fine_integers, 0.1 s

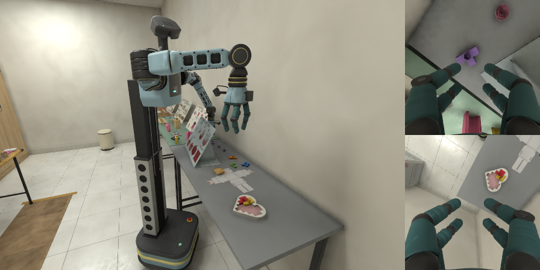R 501 -458 440, 1 0 -100, 42 91 0, 34, tips 19 -25 131, 19 25 131, -19 25 131, -19 -24 131. L 247 474 88, -1 0 -100, -19 -98 0, 34, tips 19 25 131, 19 -25 131, -19 -25 131, -19 25 131. Base. Camera 525 -1070 615, -21 92 -32, 98 22 0
50089,-45793,43977,6735,30610,22,3354,1861,-2473,13056,1857,2501,13075,-1857,2482,13086,-1857,-2441,13066,24742,47351,8802,31249,-2947,-97,3402,1857,2515,13121,1857,-2506,13132,-1857,-2507,13132,-1857,2512,13129,0,0,0

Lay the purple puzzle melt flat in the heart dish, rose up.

50073,-45812,43969,6738,30616,29,3406,1860,-2468,13060,1857,2472,13058,-1857,2457,13078,-1857,-2451,13048,24456,48413,4847,31290,-2934,2,3406,1857,2462,13130,1857,-2458,13146,-1857,-2458,13146,-1857,2464,13143,-6,-14,0
